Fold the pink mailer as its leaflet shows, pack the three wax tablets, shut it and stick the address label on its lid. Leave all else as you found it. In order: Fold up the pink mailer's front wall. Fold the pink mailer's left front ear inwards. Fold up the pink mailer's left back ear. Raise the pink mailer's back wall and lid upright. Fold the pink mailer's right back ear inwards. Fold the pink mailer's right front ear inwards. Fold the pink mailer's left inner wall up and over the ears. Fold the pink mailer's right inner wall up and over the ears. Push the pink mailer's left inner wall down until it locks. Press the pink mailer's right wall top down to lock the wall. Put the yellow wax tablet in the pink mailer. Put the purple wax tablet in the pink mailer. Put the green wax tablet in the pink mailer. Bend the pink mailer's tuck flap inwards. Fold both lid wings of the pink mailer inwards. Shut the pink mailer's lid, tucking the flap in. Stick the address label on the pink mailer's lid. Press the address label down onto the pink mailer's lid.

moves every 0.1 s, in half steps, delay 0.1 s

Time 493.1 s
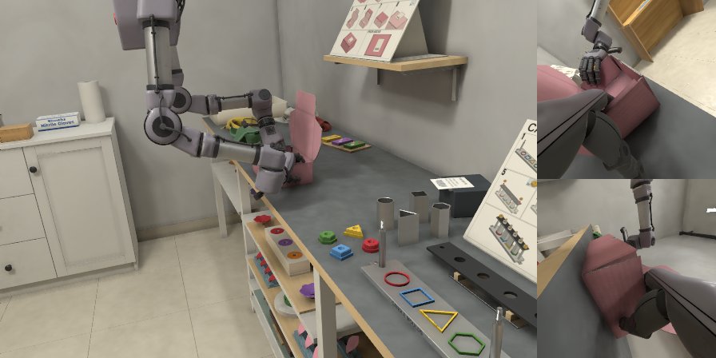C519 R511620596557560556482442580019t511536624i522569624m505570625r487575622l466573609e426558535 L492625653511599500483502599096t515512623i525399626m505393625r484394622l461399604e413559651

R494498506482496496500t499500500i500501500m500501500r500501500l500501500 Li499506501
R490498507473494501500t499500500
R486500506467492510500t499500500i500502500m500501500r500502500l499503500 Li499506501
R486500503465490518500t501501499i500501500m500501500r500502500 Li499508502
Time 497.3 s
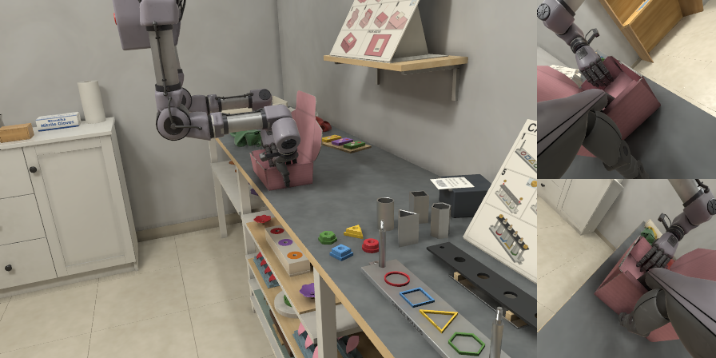C519 R504624593516598509476495597011t515542622i522568624m505568624r487568621l468568609e428560561 L492625653510599500483502599096t515512623i525401626m505394625r484393622l461399604e414559652

Rl500501500
Rt504524488 Li500504500
R499498507503500500500
R500498506504498501500 Li499505501
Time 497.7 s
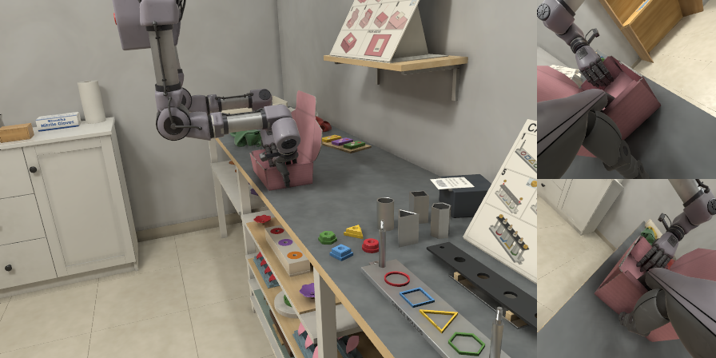C519 R504624593516598509476495597011t515542622i522568624m505568624r487568621l467568609e428560560 L492625653510599500483502599096t515512623i525401626m505394625r484394622l461399604e414559652

R501498504508498503500l500499500 Li499507502
R500496503513500501500 Li499508502
R499496501517500503500
R497498500518500504500t504523489 Li499506501
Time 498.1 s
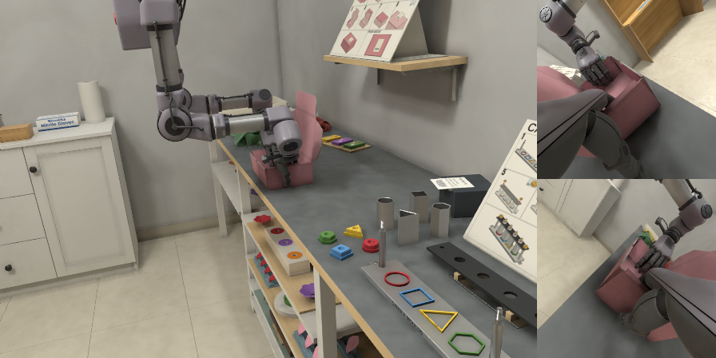C519 R504624593515598514475489596010t515543622i522567624m505568624r487568622l467568609e429560558 L493625653511599500483502599096t515512623i525401626m505394625r484394622l461399604e414559652

R500498500520500506500
R500496500521500504500t504522489m500495498
R501494501517502503500l500497499 Li499507502
Li499506501
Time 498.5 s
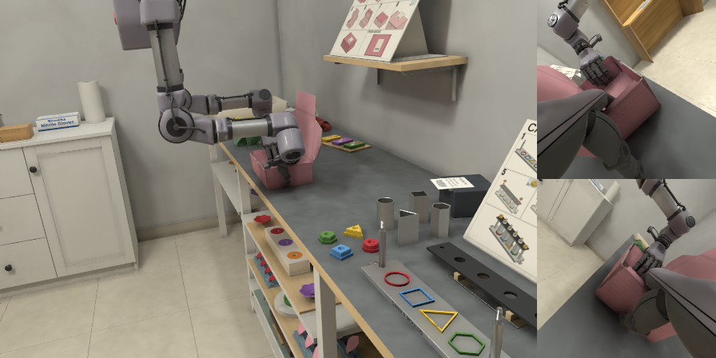C519 R504624593511596527475477594009t515543622i522567624m505568624r487568622l467570610e431560551 L492625653511599500483502599096t515512623i525401626m505394625r484394622l461399604e414559652

Rl500497500
Rt505522489i500491498m500496499
hold
Li499508502
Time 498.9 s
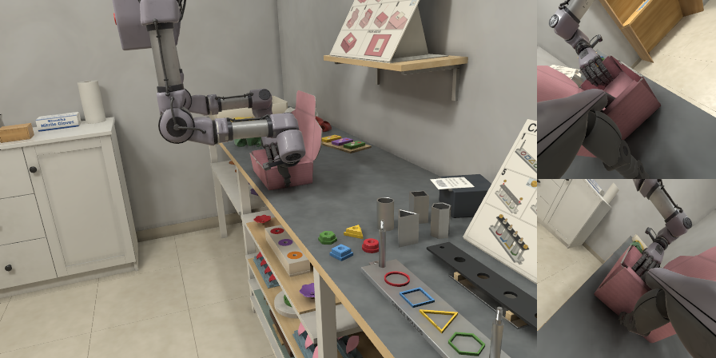C519 R504624593511596528475476594009t515543622i522567624m505568624r487568622l467570610e432560550 L492625653511599500483502599096t515512623i525401626m505394625r484394622l461399604e414559652

Li499509502
hold
Li499507501
Rt504522490
Rt505522490i500496500m500497501r500497500l500498500
Ri499492499m500492499r501491499l501494501 Li499509502
Li499510502
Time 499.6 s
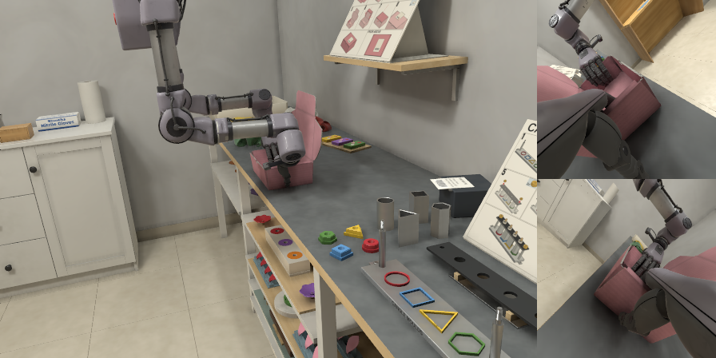C519 R504624593511595528476476594010t515542623i522567625m505568625r487568622l467570610e432560550 L492625653511599500483502599096t515512623i525401626m505394625r484394622l461399604e414559652

Ri499492499
Rt504524489i500495500r501494498l501496500 Li499508502
Rm500495499
Rt504524488 Li499507501
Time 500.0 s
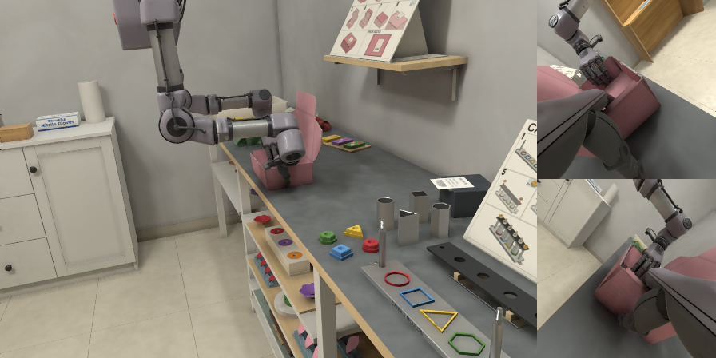C519 R504624593511595528475475594009t515541623i522565626m505565625r488565623l468568611e432560550 L492625653511599500483502598096t515512623i525401626m505394625r484394622l461399604e414559651

hold
R500498500 Li499506501
hold
Li499507502
Li499507501
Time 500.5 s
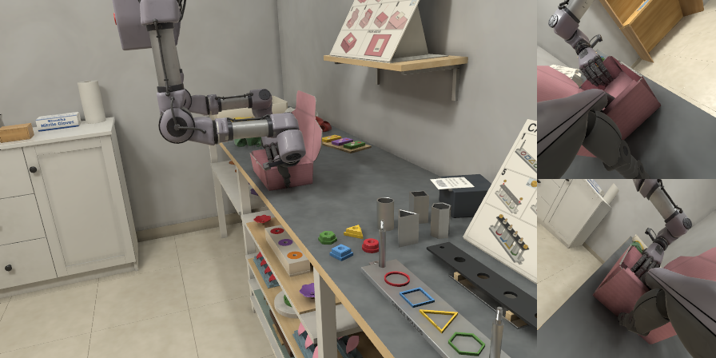C519 R504624593511595528475475594009t515541623i522565626m505565626r488566623l468568611e432560550 L492625653511599500483502598096t515512623i525401626m505394625r484394622l461399604e414559651

Li499506501
hold
R500498500507502501500
R500498497511502503500
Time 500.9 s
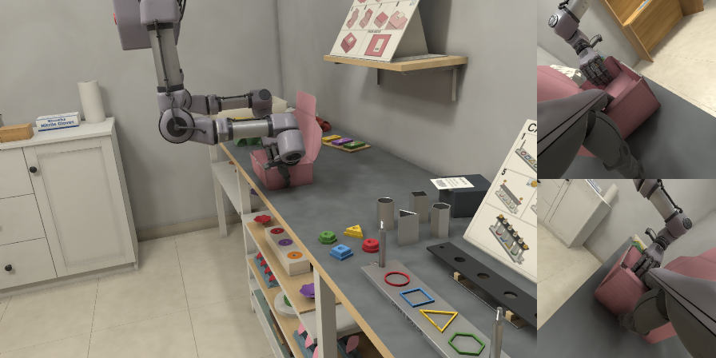C519 R504624593511595528475475594009t515541623i522565626m505565626r488566623l468568611e432560550 L492625653511599500483502598096t515512623i525401626m505394625r484394622l461399604e414559651

R501498496516502504500 Li499507502
R501498496518502504500
R503498494518502504500
R500500494518504504500 Li499507501
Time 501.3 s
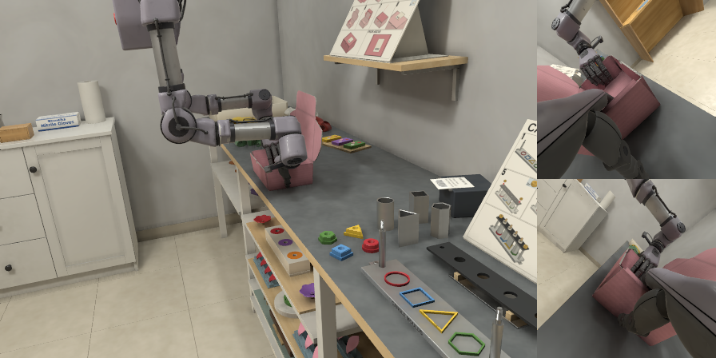C519 R504624593508594534475469592010t515539624i522565626m505564626r488565622l467569611e434560547 L493625653511599500483502598096t515512623i525400626m505394625r484394622l461399604e414559651

R500500494517504503500m500497499r500496499
R500500494514502503500i500496499 Li499506501
Rt505529487
Li499508502
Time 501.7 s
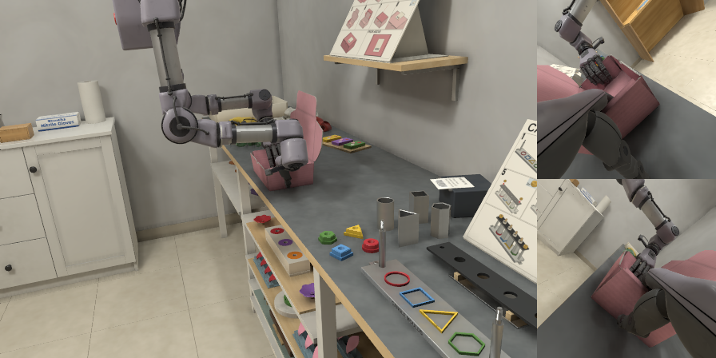C519 R504624593508592539476464590012t515537624i522565626m505564626r488565623l467570610e435559545 L493625653511599500482502598096t515512623i526398625m505393625r484394622l461399604e414559651

Li499509502
hold
Li499510502
Lm500502501
Li499511503
hold
Li499510502m500502500
hold
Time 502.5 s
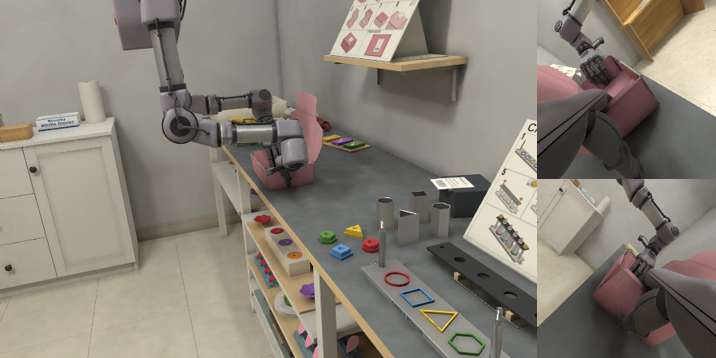C519 R504624593508592539476464590012t515537624i522565626m505564626r488565623l467570610e435559545 L493625653511599500482502598096t515512623i525399626m505393625r484394622l461399604e413559651

Li499508501m500503500
hold
R497500497507502501500
R496500501499502499500 Li499509502m500501501
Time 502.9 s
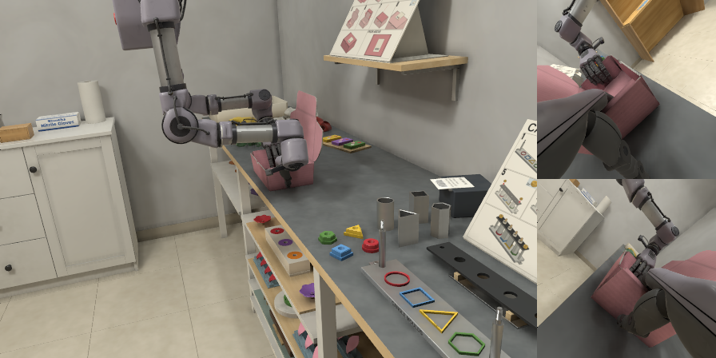C519 R504624593508592539475464590012t515538624i522565626m505564626r488565623l467570610e435559545 L493625653511599500482502598096t515512623i526399625m505395625r484394622l461399604e414559651

R496500504492502497500 Li499510502
R494496508487502499500 Lm500500501
R494494511486502497500m500496500r500496499 Li499509502
R494492514484502496500t504525488i500497500m500496500r500495500 Lm500498500
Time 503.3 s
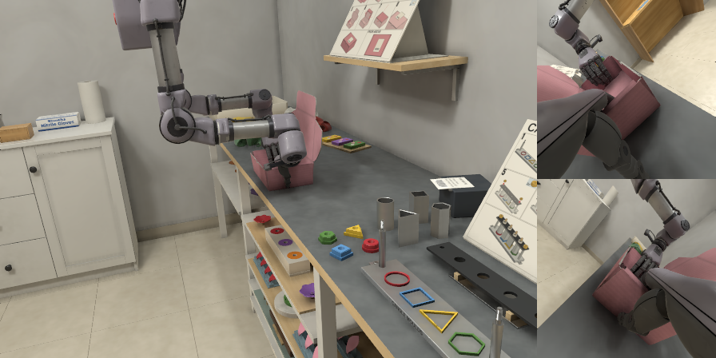C519 R504624593511596528475476594006t516541623i522563625m505563625r488563622l468567611e433560549 L493625652511599500483502598096t515512623i525401626m505396626r484394622l461399604e413559651

R496492513482502496500i500496500m500495500r500494500l500497500
R494492511479502496500i500495500m500494499l500497500 Lm500499499
R494494511482502496500r500494499l501497500
R494496508490502499500
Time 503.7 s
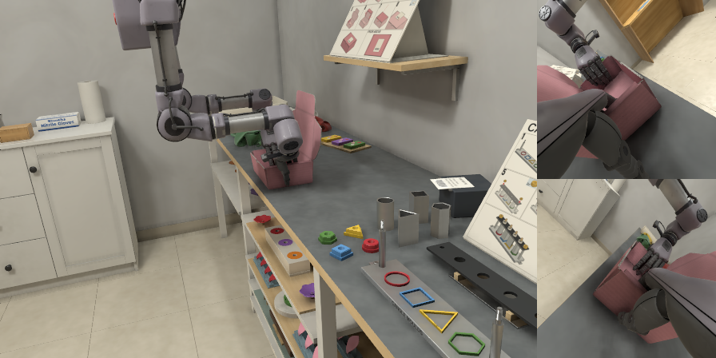C519 R504622594515598514475491596004t516542623i522561626m505561627r488561623l468564611e429560557 L493624653511599500483502599096t515512623i525403627m505394625r484394622l461399604e414559652

Lm500499500
hold
hold
Li500505501
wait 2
R497500503499500501500
R497502503497500500500
R497504503
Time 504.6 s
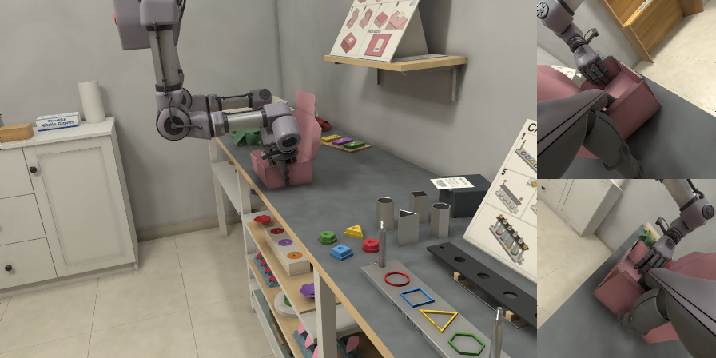C519 R504622594515598511475493597004t516541624i522561626m505561627r488561623l469563611e428560560 L493624653511599500483502599096t515512623i525403627m505393625r484394622l461399604e414559652

R497504503497502500500
R497504503494502500500
R497504503 Li500505501
R497502503497500500500
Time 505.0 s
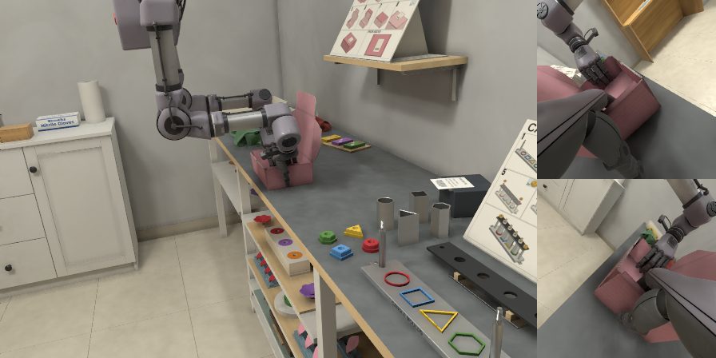C519 R504623594516598508475496597004t516542623i522561626m505561627r488561623l469562611e428559562 L493625653511599500483502599096t515512623i525403626m505393625r484394622l461399604e414559652

Li500504501
hold
hold
R497500503t502513495i500498499m500498499r500498499 Li500503500
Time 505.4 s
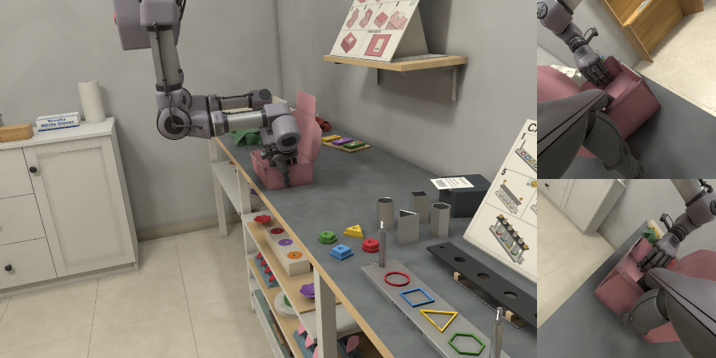C519 R504623594516598507475497597004t516542623i522561626m505561627r488561623l469562611e428559562 L493625653511599500483502599096t515512623i525403627m505393625r484394622l461399604e414559652

R497500506501502501500t500499500i500499500m500499500r500499500 Li500502500
R496498507i500501500m500501500r500501500l500501500
R496498507503500500500
R496498507503500500500t500502499i500502500m500502500r500502500l500502500
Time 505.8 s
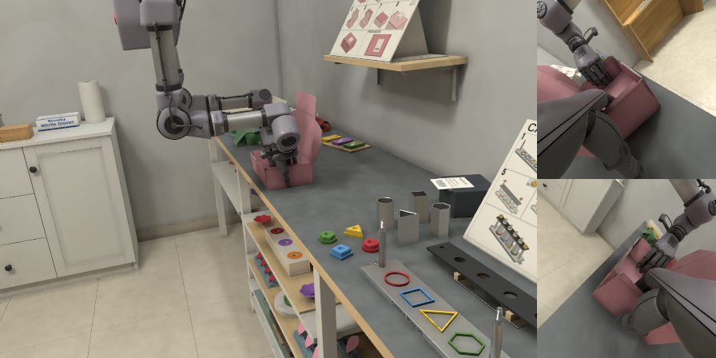C519 R504623595516598508475496597010t516536625i522562626m505561627r488561623l469563611e427559563 L493625653511599500483502599096t515512623i525401626m505393625r484394622l461399604e414559652

R497498506i500502500m500502500r500502500l500502500 Li500504501
R500500506503500497500t500501498i500505499m500505499r500505500l499505500 Li500504501
R506500506503500492500t499496498i501507499m500507498r499506499l499505499 Li500505501
R514500506504500484500t498492498i501510498m500510498r499508499l499505499
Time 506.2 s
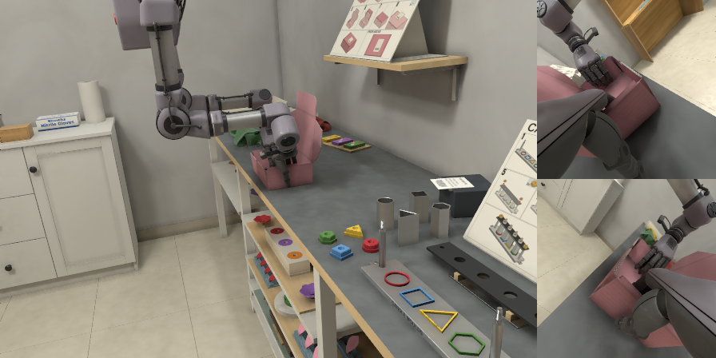C519 R504623596518598510475495597019t517532625i522566626m505566626r488565623l468566611e427559563 L493625653511599500483502599096t515512623i525402626m505393625r484394622l461399604e414559652

R521502507506502477500t498489499i501510499m500508499r499507499l499506499
R524504504507502473500t498490499i501507499m500503500r500504499
R521504501508502475500t500496500l500502500 Li499506501
R511502500504500484500t500500501i500499500m500498500
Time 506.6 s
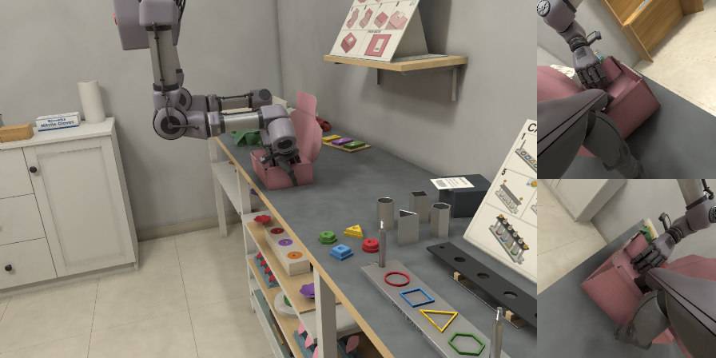C519 R509623598534593514475494597040t514521623i523577625m505574625r487572622l467573609e425559563 L493625653511599500483502598096t515512623i525401626m505393625r484394622l461399604e414559652

R503500497i500496501 Li499507502
Ri500495501m500497500
hold
Ri500496500
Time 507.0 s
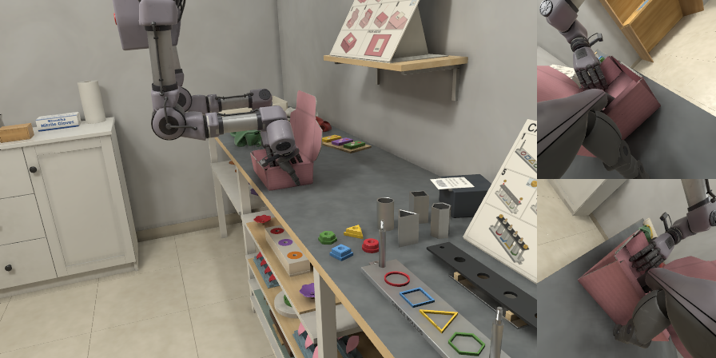C519 R510623598538591515475494597037t515522624i523575626m505573625r487572621l467572610e424559562 L493625653511599500483502598096t515512623i525402627m505393625r484393622l461399604e414559651

Ri500498500
R500502497501500499500t500503500i500499500m500496500r500497500l501497500 Li500505501
R501502496503500497500t500505500m500495500r500495500l501496500 Li500504501
R503502494i500500499m500499500l501496500 Li500504500
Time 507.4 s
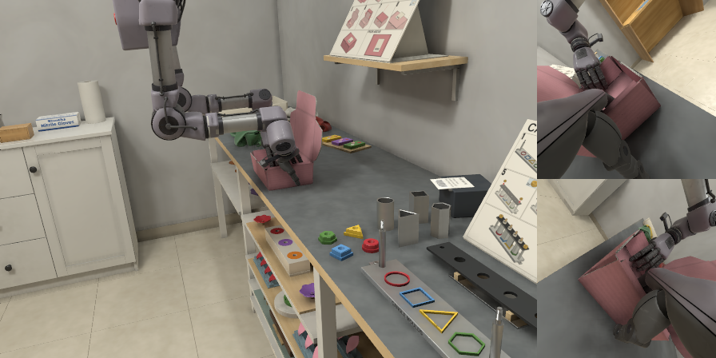C519 R511623598538591516475494597034t515523624i523574626m505571626r487571621l467571610e424559561 L493625653511599500483502598096t515512623i525402627m505393625r484394622l461399604e414559651

R503500494501502499500t500504500r500495500l501495500 Li500503500
R501500496t500504500i500501500m500501499r500496500l501495500 Li500502500
R500500494t500504500r500501500l501494500
R499500493501500501500t500504500i500501501r500501500l501494500
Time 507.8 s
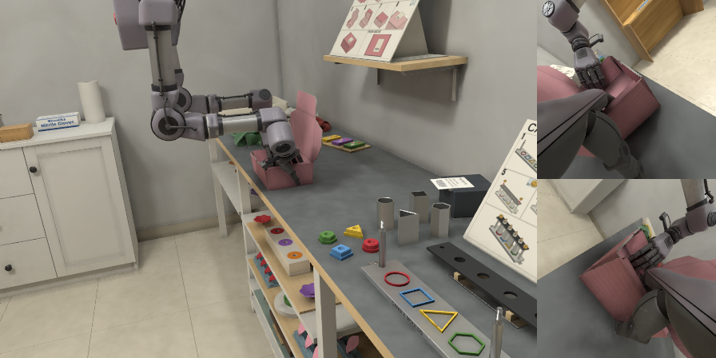C519 R511623597539590517475493597029t515528624i523574625m505571625r487567622l468565610e424559560 L493625653511599500483502598096t515512623i525401626m505393625r484393622l461399604e414559651

R499500493503500500500t500504500l501494500 Li500504501
Rl500498499
Rt500504500l500499499 Li499505501
Rt500504500
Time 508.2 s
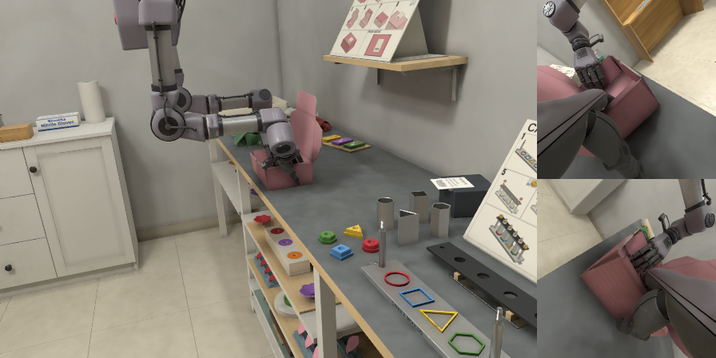C519 R511623597540590518475492597025t515533624i523575626m505571625r487568622l469563610e424559559 L493625653511599500483502598096t515512623i525401626m505393625r484394622l461399604e414559652

Li499506501
Rt501505498i500495499m500499500r500499500l499504500
Rt502516494i499489498m500496499r500497499 Li499506501
Rt503527488i499483496m500492498r500495499
Rt503527487i499485496r500495498 Li499507502
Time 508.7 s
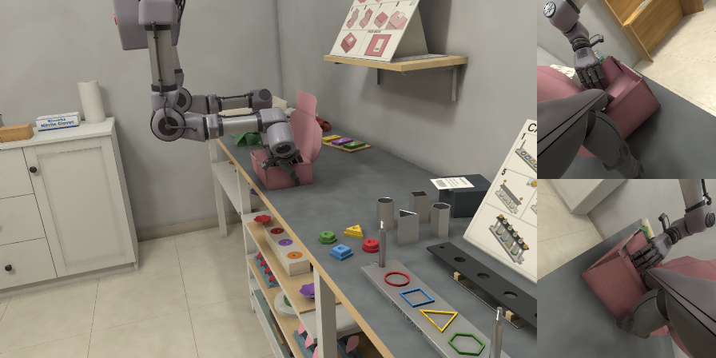C519 R511623597540590518475492597019t515537624i523571625m505570625r487568622l468566609e424559558 L493625653511599500483502599096t515512623i525402626m505393625r484394622l461399604e414559651

Rt504526487i499489496m500494498l500498500
Ri499493498m500496499r500498500
Rt504522489
Rl500498500 Li500504501
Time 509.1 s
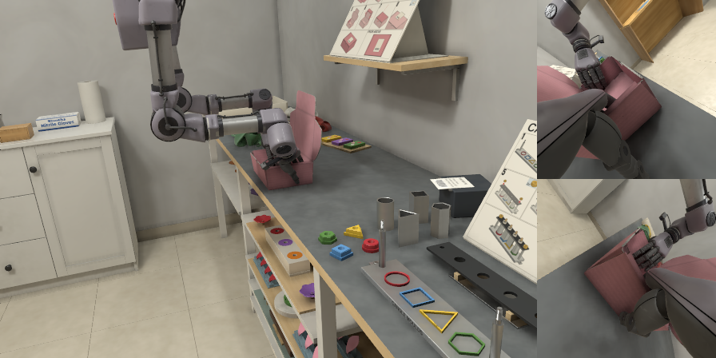C519 R512623595540590517475492597004t515543621i522562623m505564623r488564621l468566609e424559558 L493625653511599500483502599096t515512623i525404627m505393625r484394622l461399604e414559652

R496498507503500494500t504523489i499492498m500496499r500497499l500498500 Li500503500
R494498506506500483500l500498500 Li500502500
R492498503507502473500t505524489m500496499r500497499l500497499
R493498501506504469500
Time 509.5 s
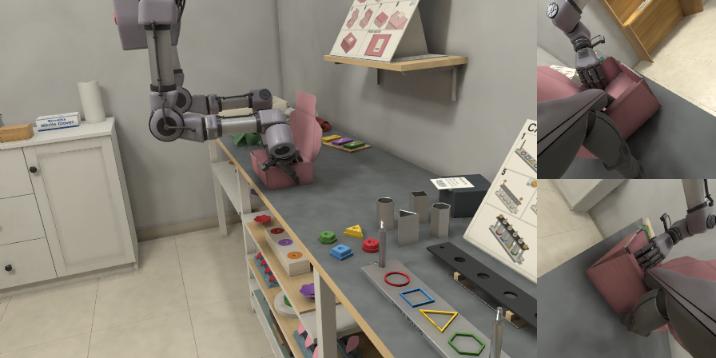C519 R512623596547586519475492596004t514543622i522562624m505563624r488564621l468565610e420559557 L493625653511599500483502599096t515512623i525403626m505393625r484394622l461399604e414559652

R494500503506504469500m500495498
R497498503507502470500t503525487i499491497m500494498l500499500 Li500504501
R497502500507500476500l499500500
R497510500
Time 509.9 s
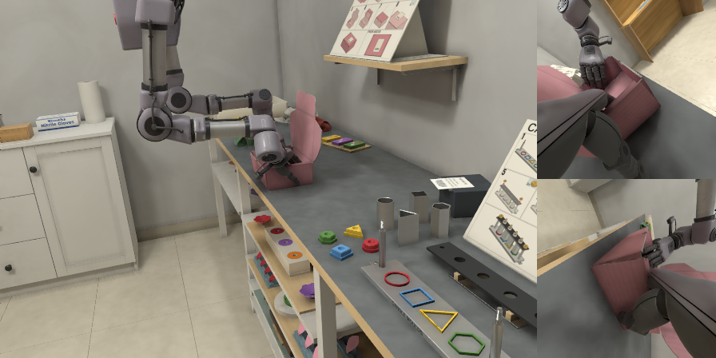C519 R512623596561577520476494597004t517542623i522561624m505562624r488563621l468564609e415558556 L493625653511599500483502599096t515512623i525402626m505393625r484394622l461399604e414559652

R497516500l500499500 Li500504501
R497522500t501526487l500499500
R497522500t502527486i499490496
R497522500 Li500503500
